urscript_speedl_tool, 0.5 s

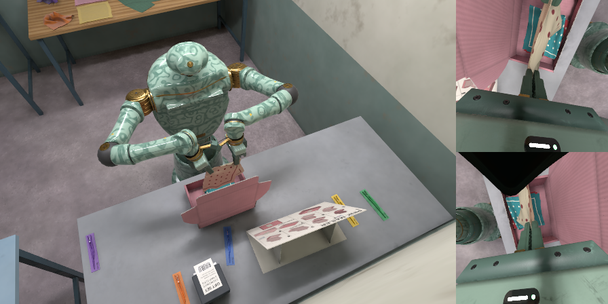R -65 976 549, 41 91 -4, 37 -21 -90, 2. L 43 978 595, 6 98 -20, -37 20 91, 3. Base. Camera 2039, 1 84 55, 100 -1 0

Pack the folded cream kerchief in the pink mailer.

speedl(in_tool([-0.034, 0.080, 0.029, -0.29, 0.01, -0.11]), a=5) # right
rq_move(255) # right
speedl(in_tool([0.024, -0.081, 0.040, 0.31, 0.00, 0.01]), a=5) # left
rq_move(255) # left
set_base([0.000, 0.000, 0.000])
